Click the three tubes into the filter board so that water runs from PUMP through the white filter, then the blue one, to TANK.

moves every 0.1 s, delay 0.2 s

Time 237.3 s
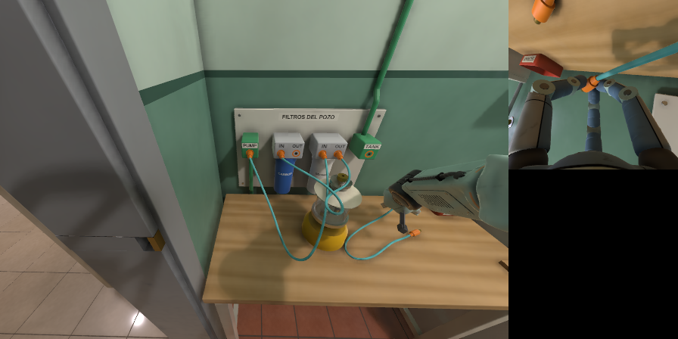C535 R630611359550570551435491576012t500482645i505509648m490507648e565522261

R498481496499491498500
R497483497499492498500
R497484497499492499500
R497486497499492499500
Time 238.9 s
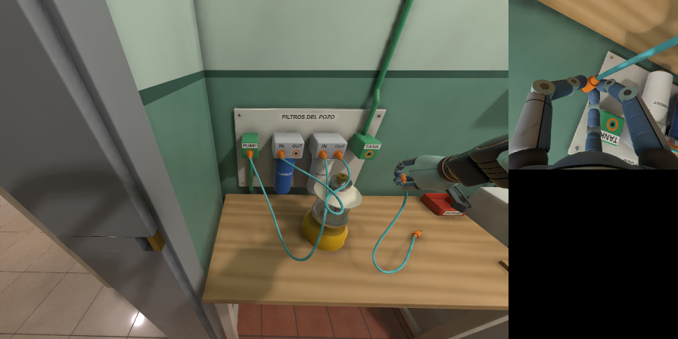C535 R614578354509570571401501512012t500482645i506510648m490507648e557514242

R472495506495493500500
R478497506495496500500
R485498505
R492500503498499501500
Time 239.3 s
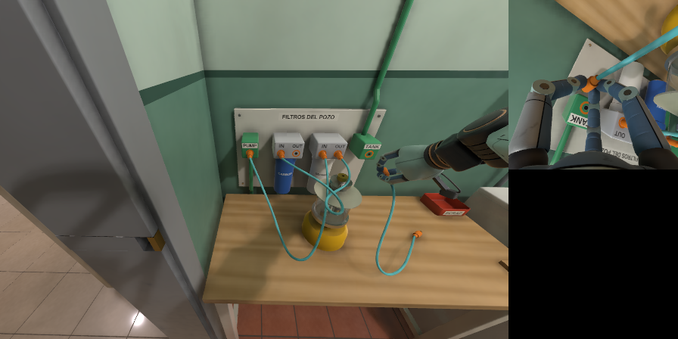C535 R600575356499575566400502496012t500482645i506510648m490507648e556514241

R497500501
hold
hold
hold
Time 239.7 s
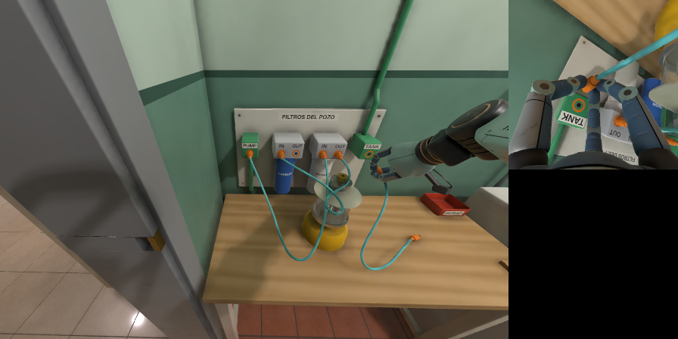C535 R597575357497577564400501495012t500482645i506510648m490507648e556514242

hold
hold
R498494502500500502500
R496488505500498504500
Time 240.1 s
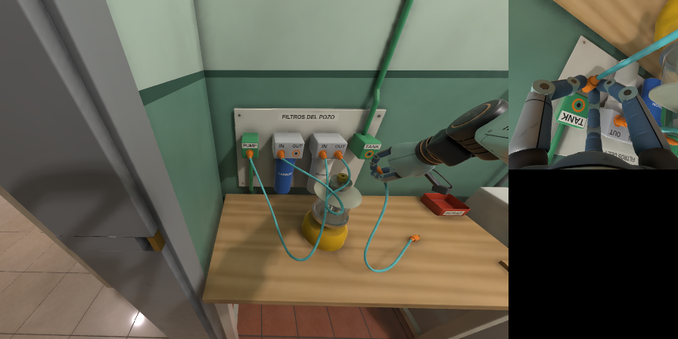C535 R597575357497577564400501495012t500482645i506510648m490507648e556514242

R496486507499497506500
R498488508498496508500
R499493509499497507500
R499497508
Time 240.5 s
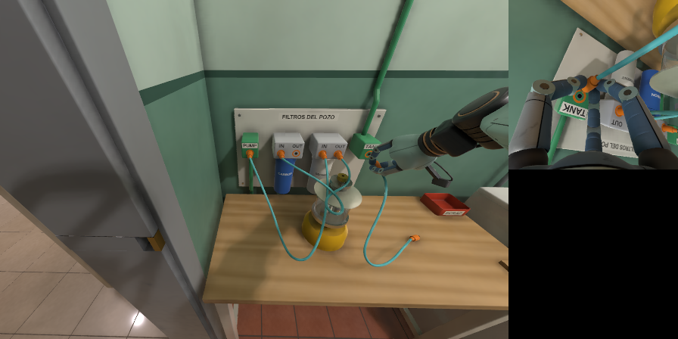C535 R596570359490577563401494492012t500482645i506510648m490507648e558515244

R499499505500499501500
hold
hold
hold
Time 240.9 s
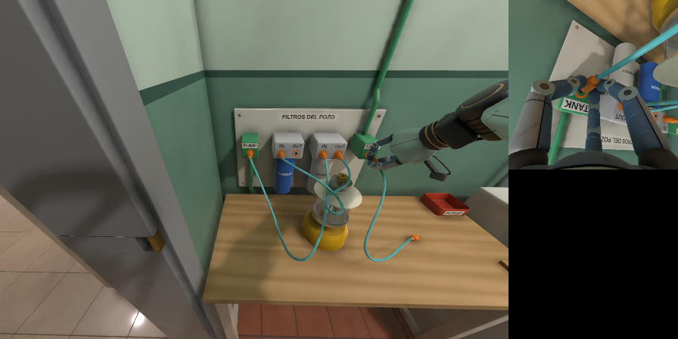C535 R595569362485577562401489489012t500482645i506510648m490507648e560516248

hold
hold
hold
hold
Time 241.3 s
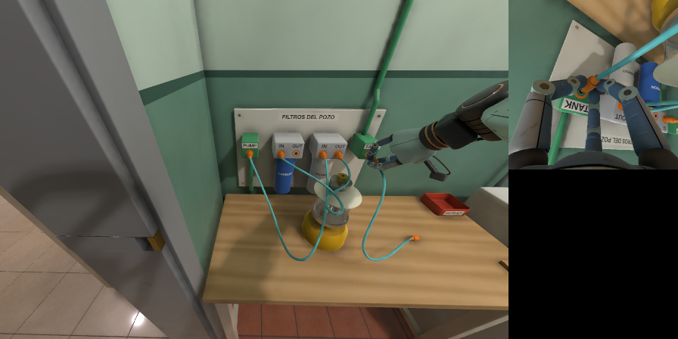C535 R595569362485577562401489489012t500482645i506510648m490507648e560516248

hold
hold
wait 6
R500499501500501501500
R500498503499502501500
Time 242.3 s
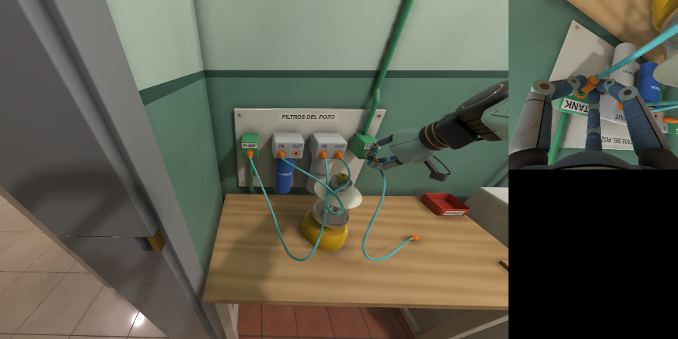C535 R595569362485577562401489489012t500482645i506510648m490507648e560516248

R499498503
R499500503
R499501503
R500500503
